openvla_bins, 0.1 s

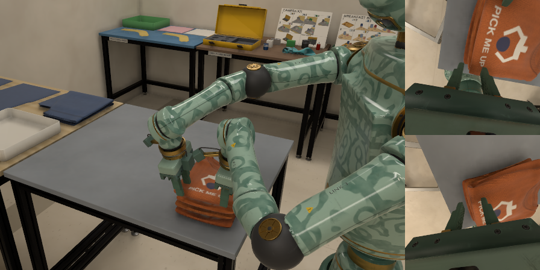R -53 140 995, 16 79 59, 36 -61 71, 37. L 65 163 958, -6 78 62, 36 -56 75, 36. Base. Camera 686, 3 -89 -45

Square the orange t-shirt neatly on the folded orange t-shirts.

128 125 127 128 128 128 85 129 125 126 128 128 128 85 128 128 128
